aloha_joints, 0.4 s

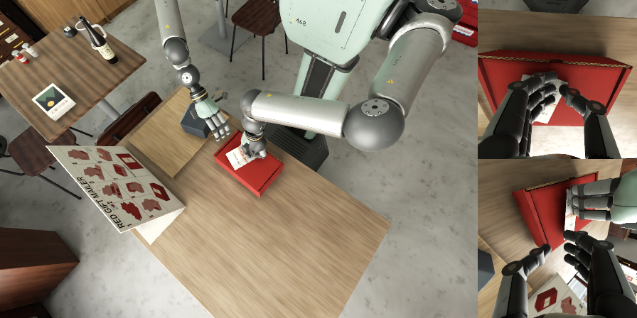R joints 88 60 -107 117 -34 4 65, 499 -117 146, 18 63 -75, 13 74 65, 20, tips 0 -19 145, 23 18 147, 0 18 147, -23 18 146. L joints 97 11 -114 102 -68 1 89, 460 22 91, 2 3 -100, 2 100 3, 4, tips 0 12 145, 23 -10 146, 0 -10 147, -23 -9 146. Torso joints 769. Base. Camera 729 229 894, -24 -28 -93, -64 77 -6
[1.689, 0.186, -1.986, 1.776, -1.191, 0.018, 1.550, 0.03, 0.000, 0.012, 0.145, 0.023, -0.010, 0.146, 0.000, -0.010, 0.147, -0.023, -0.009, 0.146, 1.535, 1.048, -1.874, 2.044, -0.602, 0.074, 1.140, 0.16, 0.000, -0.019, 0.145, 0.023, 0.018, 0.147, 0.000, 0.018, 0.147, -0.023, 0.018, 0.146, 0.769, 0.000, 0.000, 0.000]

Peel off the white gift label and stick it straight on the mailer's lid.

[1.678, 0.180, -1.994, 1.759, -1.190, 0.027, 1.539, 0.06, 0.000, 0.012, 0.145, 0.023, -0.010, 0.146, 0.000, -0.013, 0.148, -0.023, -0.017, 0.150, 1.426, 1.003, -1.862, 1.984, -0.468, 0.049, 1.177, 0.16, 0.000, -0.019, 0.145, 0.023, 0.018, 0.147, 0.000, 0.018, 0.147, -0.023, 0.018, 0.146, 0.769, 0.000, 0.000, 0.000]
